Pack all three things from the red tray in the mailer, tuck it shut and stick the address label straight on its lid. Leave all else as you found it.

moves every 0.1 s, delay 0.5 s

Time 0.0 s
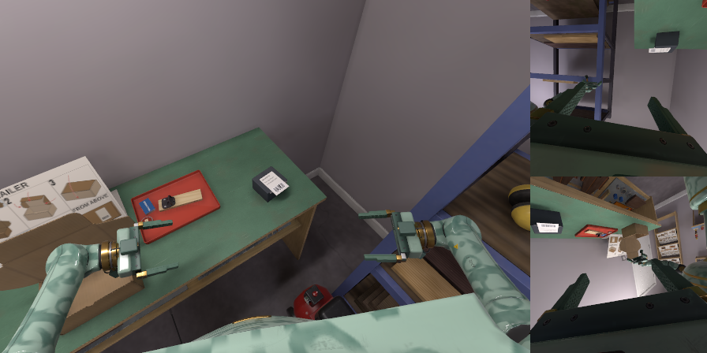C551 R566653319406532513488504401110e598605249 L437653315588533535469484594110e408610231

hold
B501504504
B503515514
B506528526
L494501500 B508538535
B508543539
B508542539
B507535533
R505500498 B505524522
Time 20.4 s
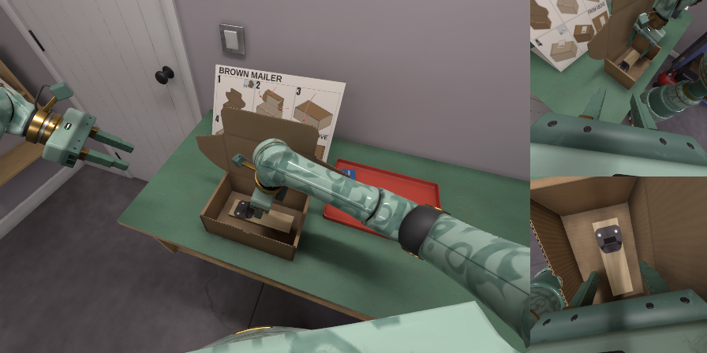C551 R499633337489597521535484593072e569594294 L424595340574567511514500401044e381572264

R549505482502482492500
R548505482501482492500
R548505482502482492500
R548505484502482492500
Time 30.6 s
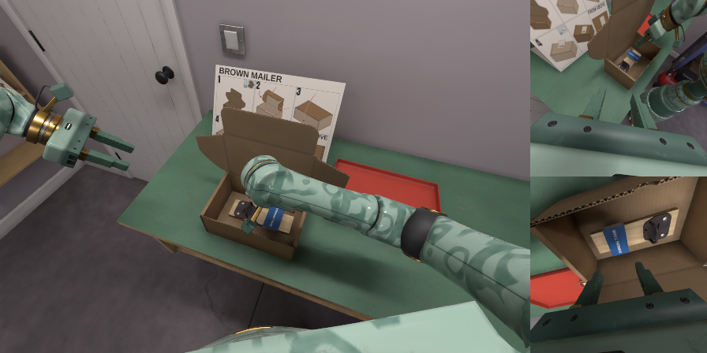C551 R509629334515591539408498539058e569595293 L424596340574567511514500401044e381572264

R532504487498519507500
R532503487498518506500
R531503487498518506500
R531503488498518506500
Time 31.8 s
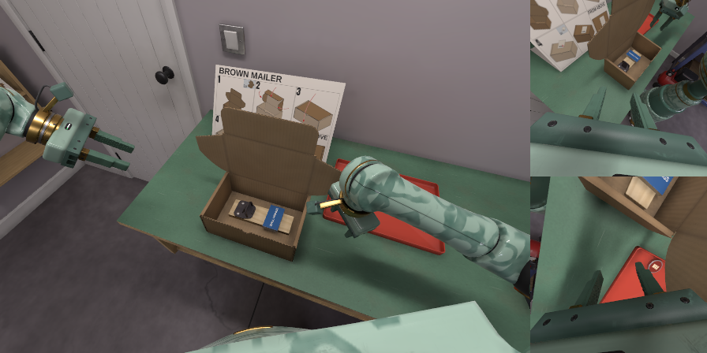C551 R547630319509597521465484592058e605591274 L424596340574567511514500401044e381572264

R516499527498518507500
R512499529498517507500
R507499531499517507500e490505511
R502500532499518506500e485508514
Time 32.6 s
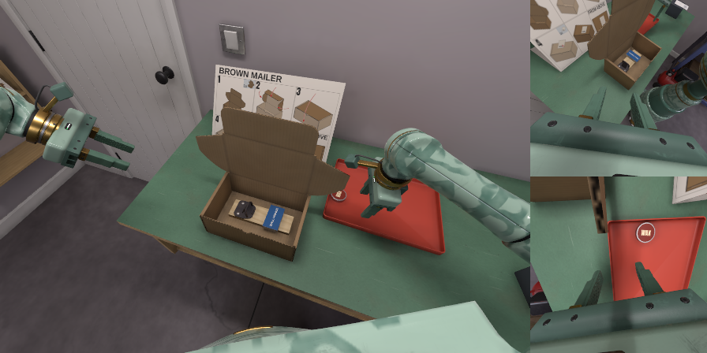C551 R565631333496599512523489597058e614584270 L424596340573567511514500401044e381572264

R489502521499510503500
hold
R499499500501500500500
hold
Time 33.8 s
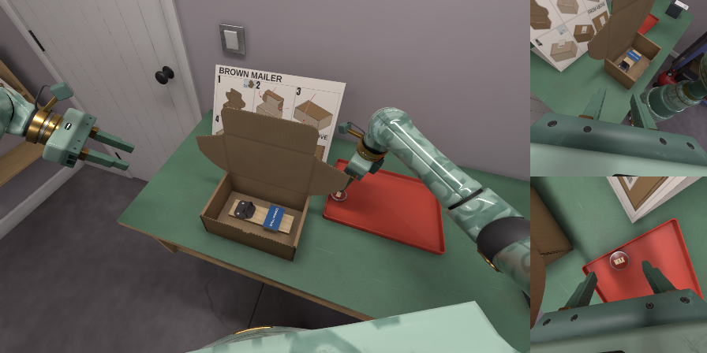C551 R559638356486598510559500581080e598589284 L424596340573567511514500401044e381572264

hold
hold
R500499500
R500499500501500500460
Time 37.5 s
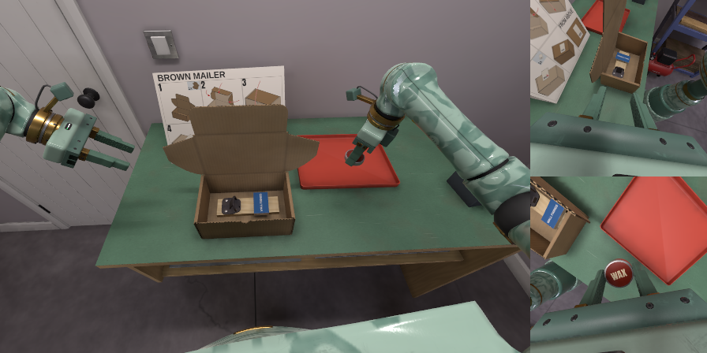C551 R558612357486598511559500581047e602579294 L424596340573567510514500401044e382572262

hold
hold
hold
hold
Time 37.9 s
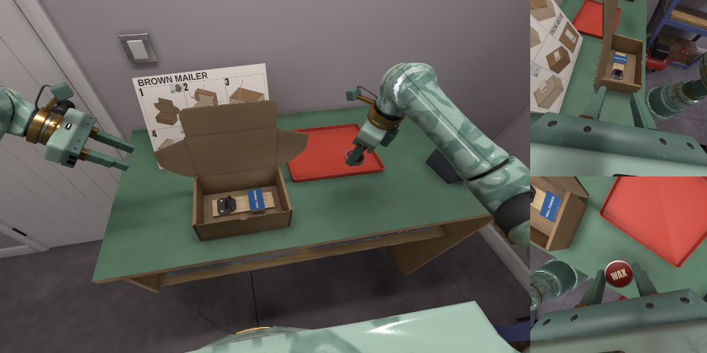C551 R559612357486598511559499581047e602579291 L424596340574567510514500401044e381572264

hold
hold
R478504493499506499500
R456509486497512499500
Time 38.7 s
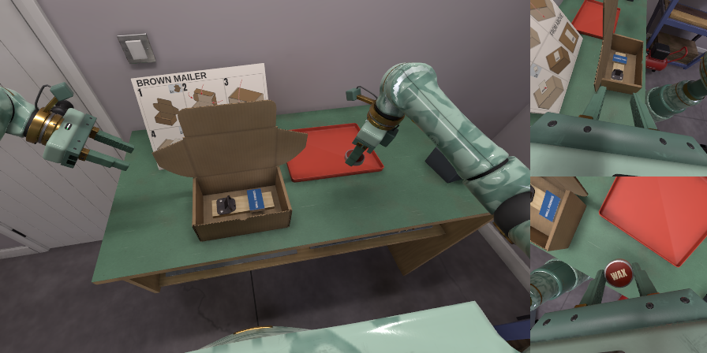C551 R558612356486598511560500580047e602579291 L424596340573567511514500401044e381572264

R448510483497515499500e464505512
R447510483497515498500e461504510
R448510483497514498500e459504508
R448510483497514499500
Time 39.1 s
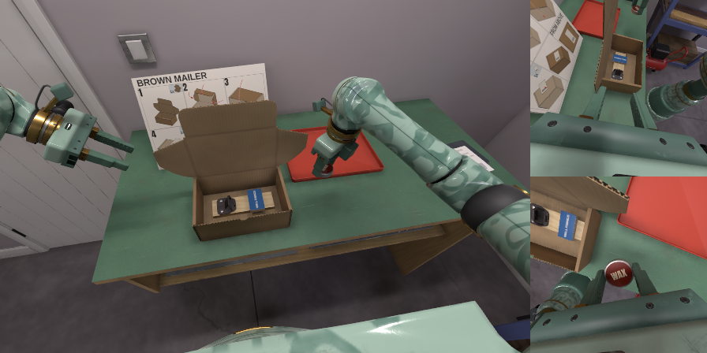C551 R535617350491599509576501565047e592582296 L424596340573567510514500401044e381572264

R448510483497515499500
R448510483498515499500
R448510483498514499500
R451509484498513499500e453500494
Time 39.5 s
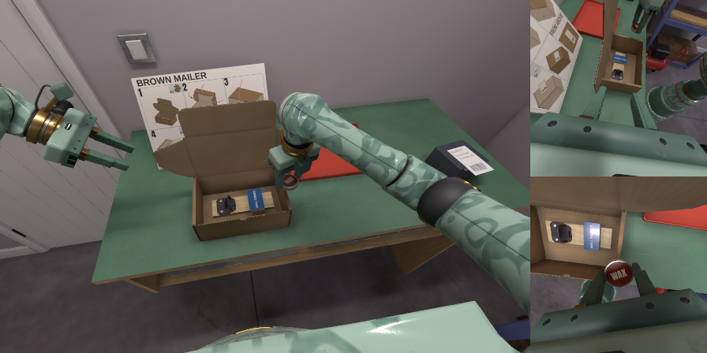C551 R512622343496600506588501547047e576584301 L424596340573567510514500401044e381572264

R469505490499509500500
hold
hold
hold
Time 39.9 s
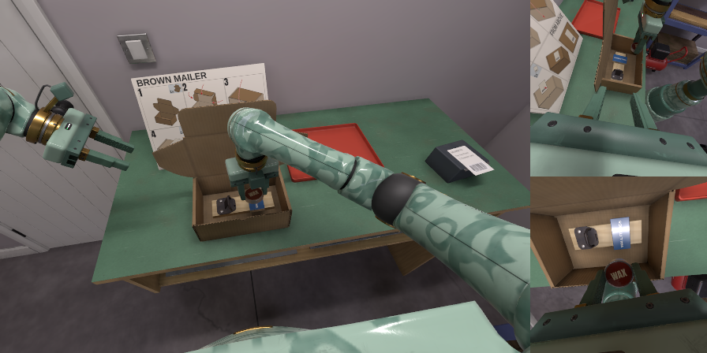C551 R489626336499600502596500526047e557584303 L424596340573567510514500401044e381572264

hold
hold
R501522500
R502544500
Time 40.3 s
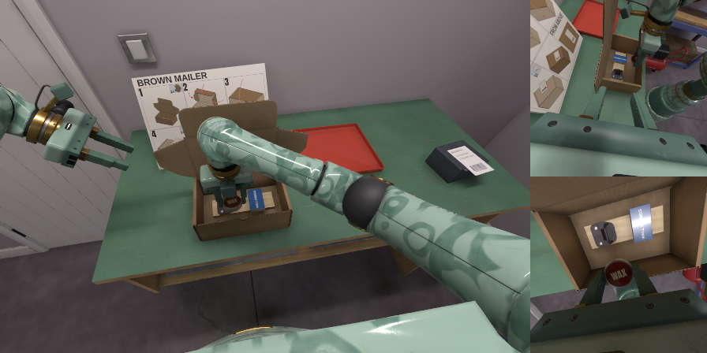C551 R479629333500600500599500516047e544584302 L424596340574567511514500401044e381572264

R502552500
R501549500
R501541500
R501530500
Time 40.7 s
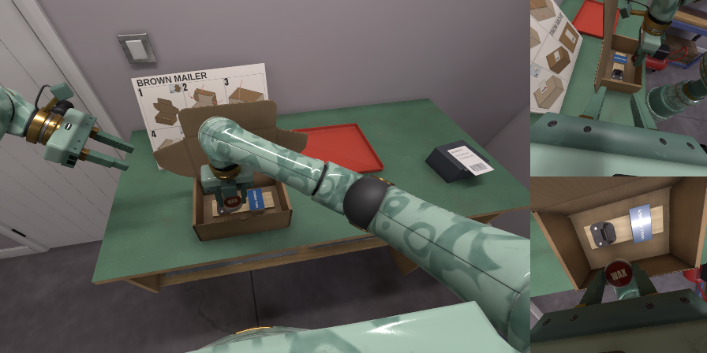C551 R479629333500600501599500516047e544584302 L424596340574567511514500401044e381572264

R501516499
hold
R501503500
hold
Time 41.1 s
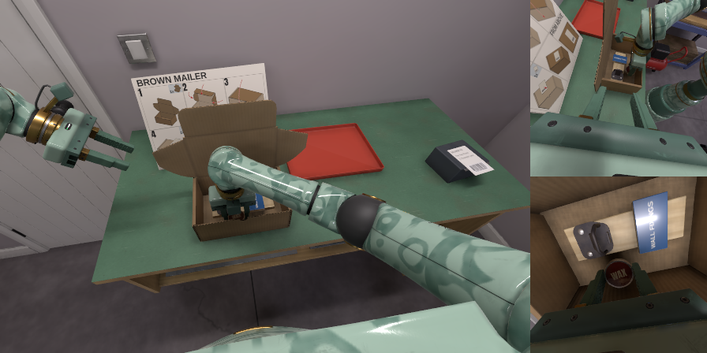C551 R479651333500600499599500516047e542590296 L424596340573567511514500401044e381572264

hold
R501503500500500500516
hold
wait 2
R500495499
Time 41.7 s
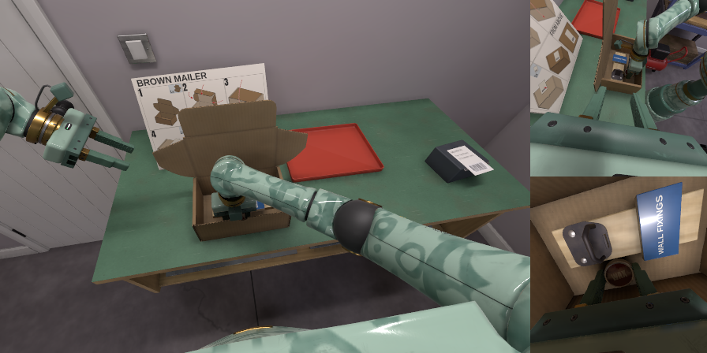C551 R479656333500600500599500516047e540591295 L424596340573567511514500401044e381572264

R500476499 L500501502
R500455500 L500502504500500501500
R500444501 L500502505
R502444501500499500500 L500503505
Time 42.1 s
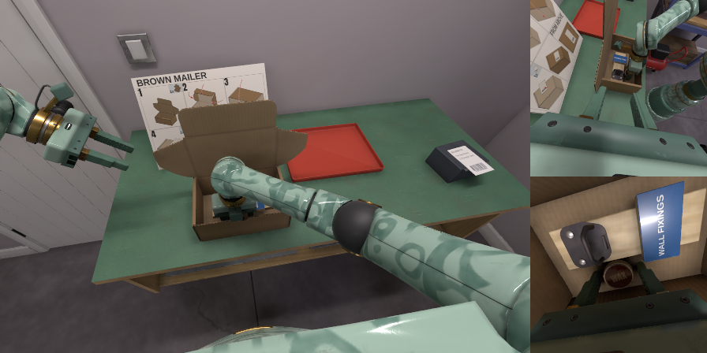C551 R480657333500600500599500516063e540592294 L424596340573567510514500401044e381572263

R509450504501494502500 L500503505
R517459509503489505500 L500502505500500501500
R523471512505485507500 L500502505
R526480513506483508500 L501502505
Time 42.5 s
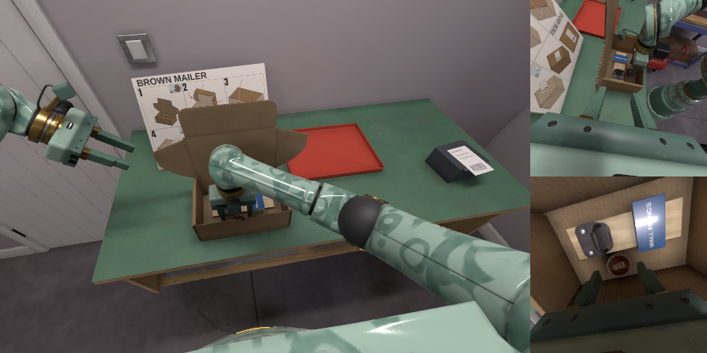C551 R479644333500600500599500516063e543591296 L424596341573568510514500401044e382572264

R526484513505483508500 L500503505
R525485513505484508500 L499502505500500501500
R525485513506484508500 L499502506
R525486512506483509500 L500502506
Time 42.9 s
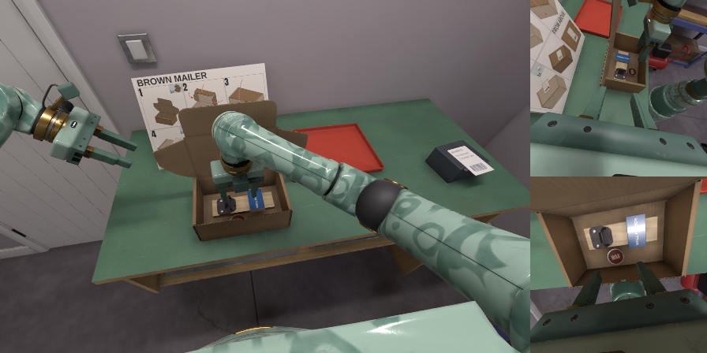C551 R484625336494600504596505527063e550586301 L424598344573568510514500401044e383572267

R526486512506483509500 L500502505
R526485512506484508500 L499502505
R525485512506484508500 L499502505
R524485512506484508500 L500502505
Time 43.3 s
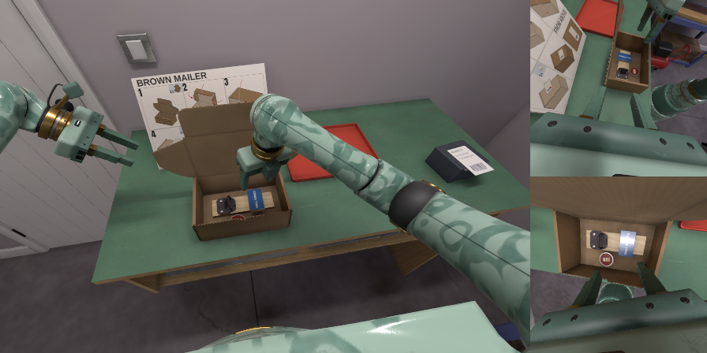C551 R494618341482598509587512548063e564587301 L424599346572568510514500401044e385572269

R525485512506484508500 L500502505
R525485512507484509500e516500493 L499502505
R525485511507484509500e514500493 L499502506499500500500
R525485511506484508500e512497496 L500502506
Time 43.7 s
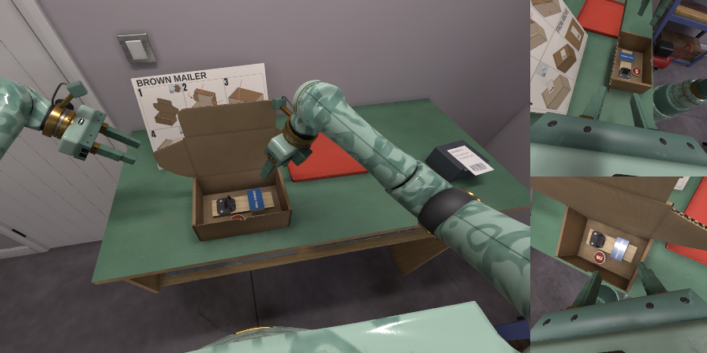C551 R506611347465593512568516572063e577587298 L423600349572569510514500401044e387571271

R525485513506483508500 L500501505
R525487516506483508500 L500502505
R524488520506484508500 L501502505501500499500
R521491523505484509500 L502502505
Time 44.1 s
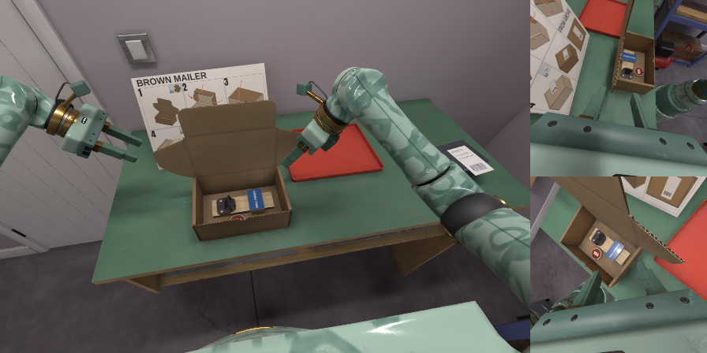C551 R516606351453587510549516586063e586587295 L423601351572569510514500401044e389571274

R515499524505484508500 L503502505
R509507524506484508500 L504502505
R503514524506484508500 L504502504501499499500
R499517521506485507500 L503502503
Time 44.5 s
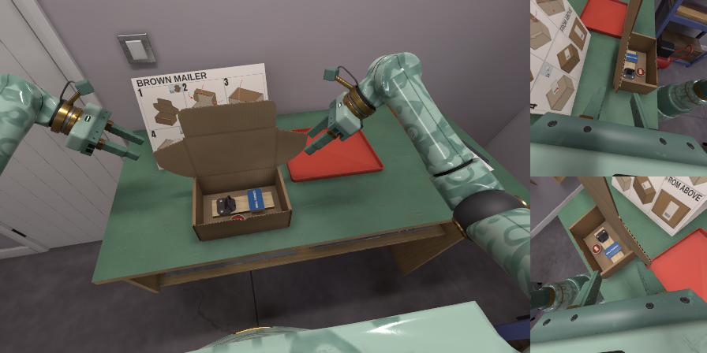C551 R528599358439579504521512597063e590585295 L423602354572568509514499401044e391570277

R497512512504491504500 L502501501
hold
hold
hold
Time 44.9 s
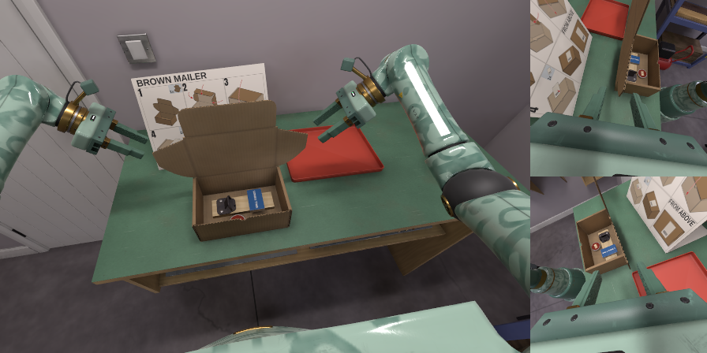C551 R534600368429570493495505600063e585579301 L425603356573568510514499401044e393570279

hold
hold
R487512496501499500481 L511511495500499500500
R475523492502498500500 L522522491501498500500
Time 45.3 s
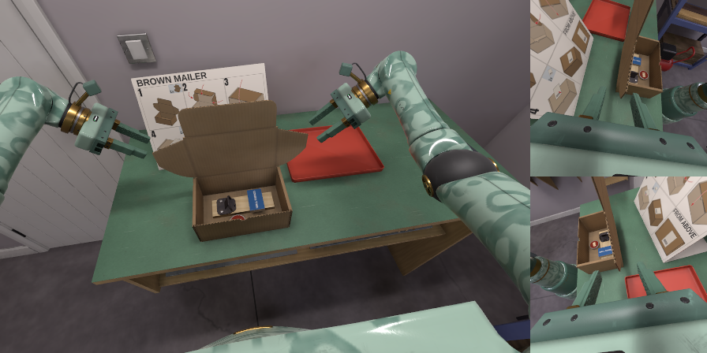C552 R533604372426566487483500599063e577574307 L426604357573567511515500401044e394570279

R472526492 L525526494
R476521495 L522521501
R486513497 L515512503
R496504499
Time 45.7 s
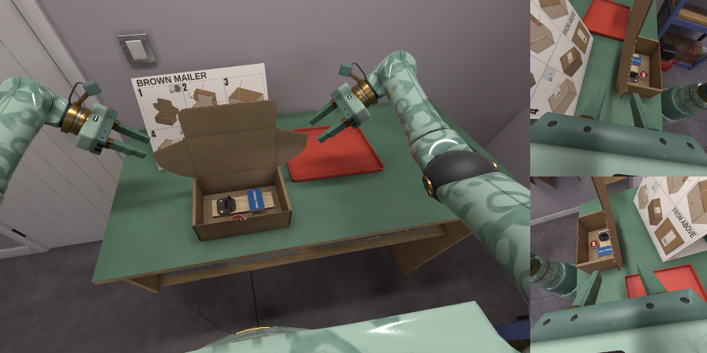C551 R533604372427567488484500599063e578574307 L426604357573567511515500401044e394570279

hold
hold
hold
hold
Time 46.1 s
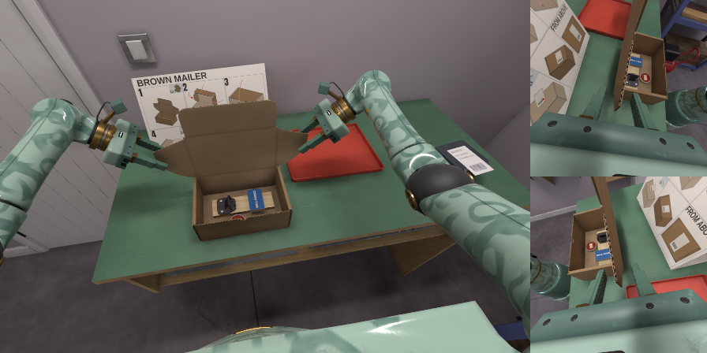C551 R523613370427567487482499598044e572580305 L435613355573567513516501401044e396578276

R500500500500500500460 L500500499500500500460
R500500499500500500460 L500500499500500500460
R500499499500500500474 L500499499500500500460
L500499500500500500489
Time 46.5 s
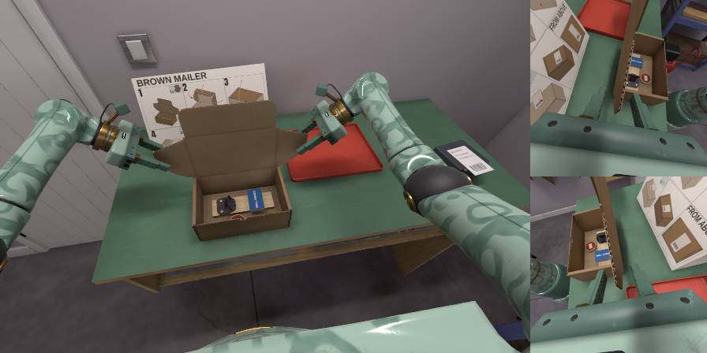C551 R521615370427567487482499598044e571581305 L436614355573567513516501401044e397578276

hold
hold
R500500498501504500500 L501499497500496500500
R501500494501511500500 L502500494500489500500
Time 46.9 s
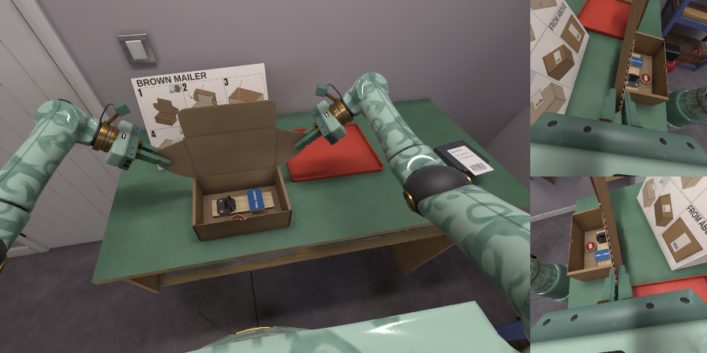C551 R521615370427567487482499598003e571581305 L436614355573567513517501401011e397578276

R501500490501516501500e516530473 L503500491500484500500
R500499489500518501500 L503500490500483499500
R499499490500518501500 L504500491499482499500
R498500491500518501500 L504500492499482499500
R497499490500517501500 L505500491499483499500
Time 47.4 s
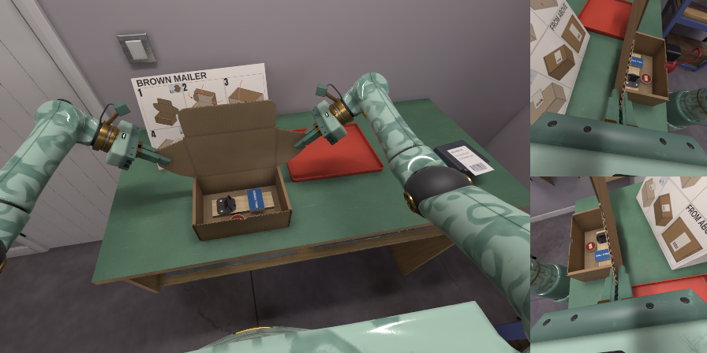C551 R521615370427567488482499598002e572582304 L436614355573567513517501401002e396579275

R497499490500517501500 L506500491499483499500
R496499491500517501500 L506500492499483499500
R495499491500517501500 L507500493499483499500
R495499491500517501500e494515478 L507500493499484499500
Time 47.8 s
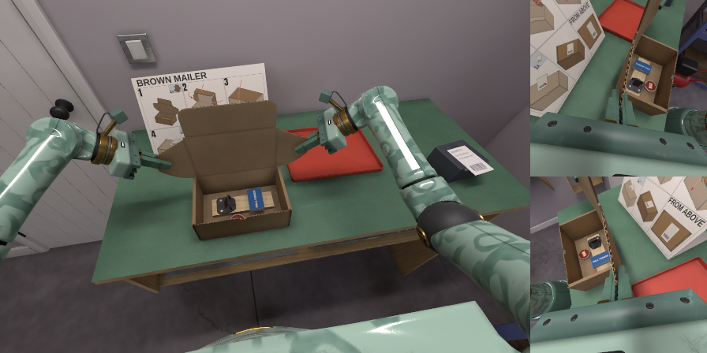C551 R522615367426567506506499600002e579593292 L437614352568567530540501408002e389584263

R494499491500517501500 L508500494499484499500
R494499492500517501500 L509500494499484499500
R493499493501517501500 L509500495500484499500
R493499493501516501500 L509501496500484499500
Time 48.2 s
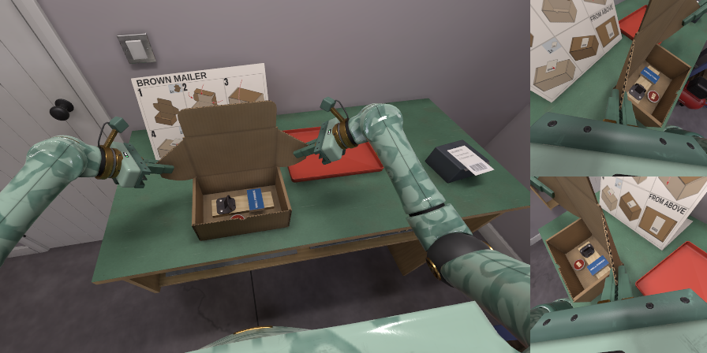C551 R521615363430567525533499594002e582600281 L439614349557567548563501422002e386587253

R492499493500516501500 L510501496499484499500
R491499494500516501500 L510500497499484499500
R491499495500516501500 L510500498499484499500
R491500495500516501500 L510501498500484499500
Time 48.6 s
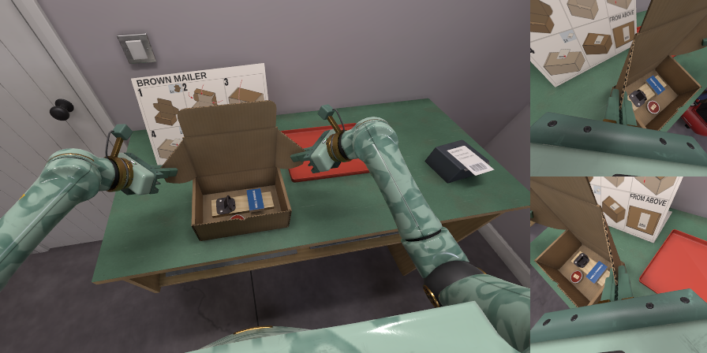C551 R519615359441567545560499580002e579606272 L442614346541567562583501444002e387591249

R491499495501517501500 L510500498500484499500
R491500495500517501500 L510500499500484499500
R490499496500516501500 L510500500500484499500
R490500497501516501500 L510501500501484499500
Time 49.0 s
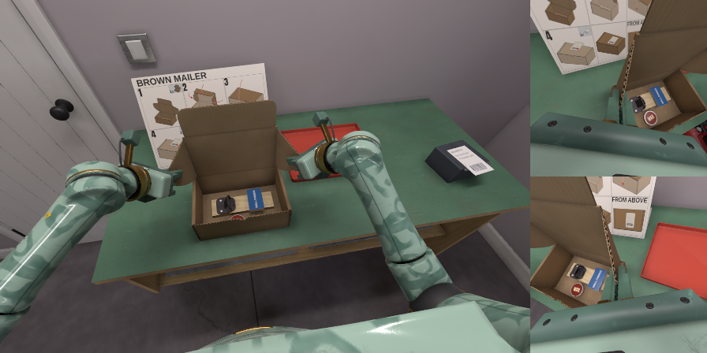C551 R517615356455566560579499561002e571611265 L445614344523566571595501468002e394598247

R490501496503516501500 L511501499502484500500
R492503493506514502500e493502485 L510504497506486500500
R494507490511510504500 L508507493512490501500
R497509489515505504500 L507509490516495502500
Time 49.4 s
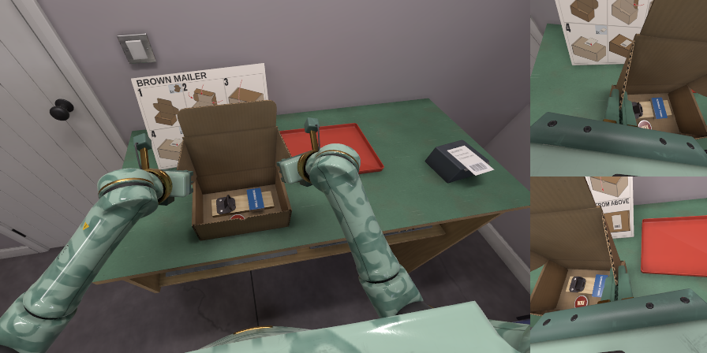C551 R514615354472566570593499537002e558614259 L449614343504566575600500494002e408605248

R498509488516501504500 L505510490517498502500
R499510489516499503500 L503511490516501502500
R500512490515497503500 L502512491516502503500
R500512491515496502500 L502513492516503503500e482497486
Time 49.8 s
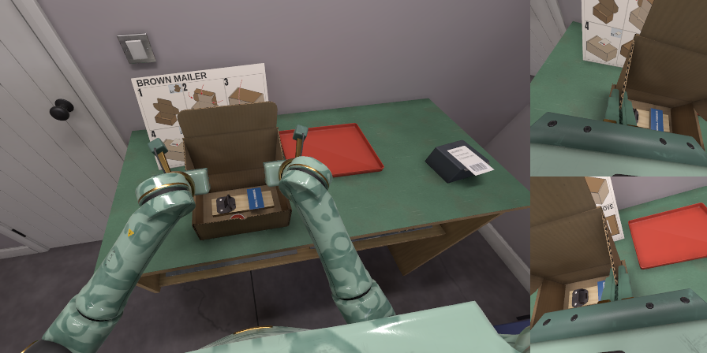C551 R510615353490562578599500512002e548614253 L452615343485563576598500520002e422610247

R501513492515496502500e520499486 L501514492516504504500e483497489
R501513493515496502500e514499488 L501514493516504505500e487498491
R501514494516495501500e510499490 L501515493516504505500
R499512494511496501500e505499494 L501512495512504504500
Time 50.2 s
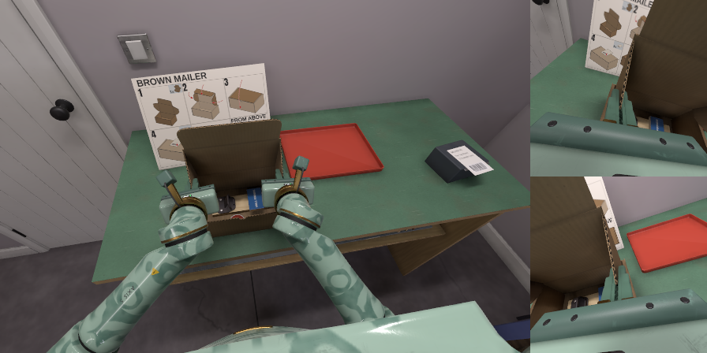C551 R510619349493544590600502507002e558616243 L454618340478545587597498525002e418612239

R498507496505497500500e503499498
L502502499
hold
hold
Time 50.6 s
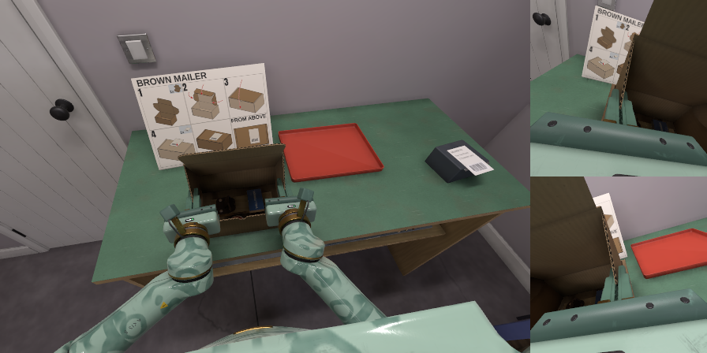C551 R512624346489517598599502511002e565616236 L454624336480518596598497521002e412611233

L502500501501502501540
L502500501501502501540
L501500501500501500540
L500500501500501500526
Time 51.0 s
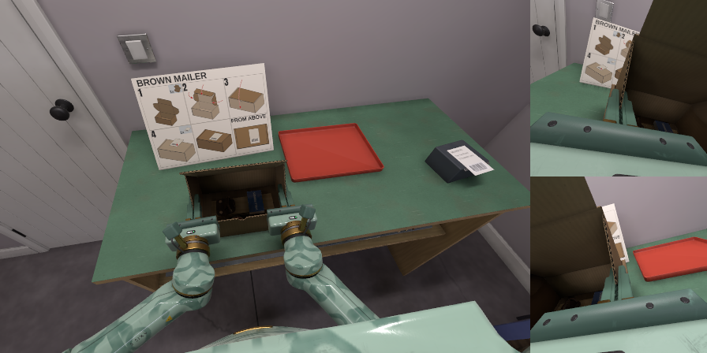C551 R512627345487506599599500513002e566616234 L453627335482508598598499518002e411611232

L500500500
hold
L502499487498502502500
L507498465496505506500
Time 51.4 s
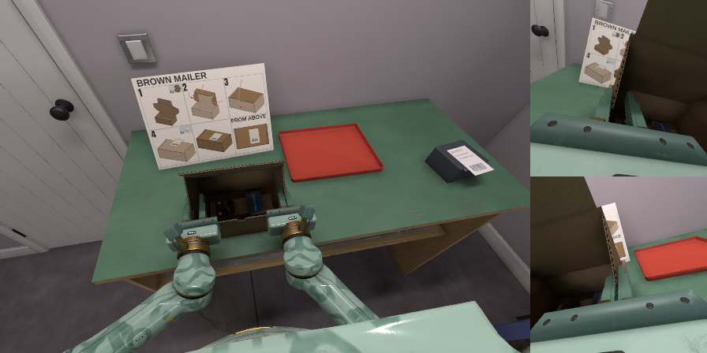C551 R511627344485507599599500515002e566616235 L454627334483507598598499517038e411611232

L505494459495509509500
R500499500500500501500 L497489471493511511500
L488485486492512512500
L482483496492512513500
